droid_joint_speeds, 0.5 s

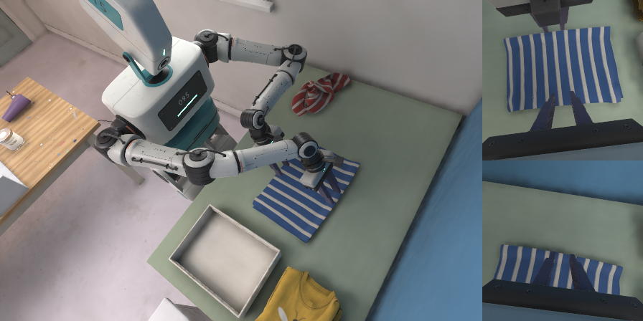R joints 91 -12 -109 43 -97 65 61, 651 64 55, 42 -1 -91, -1 -100 0, 36. L joints 76 27 -85 116 59 -93 -94, 447 67 55, 34 0 -94, -1 -100 0, 36. Torso joints 301. Base. Camera 770 -321 1004, -43 30 -85, 80 57 -20

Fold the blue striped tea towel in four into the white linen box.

[-0.13, -0.04, -0.05, -0.09, -0.05, -0.10, 0.00, 0.72, -0.11, 0.01, -0.10, -0.06, -0.15, 0.12, -0.01, 0.72, 0.000, 0.000, 0.000, 0.000]
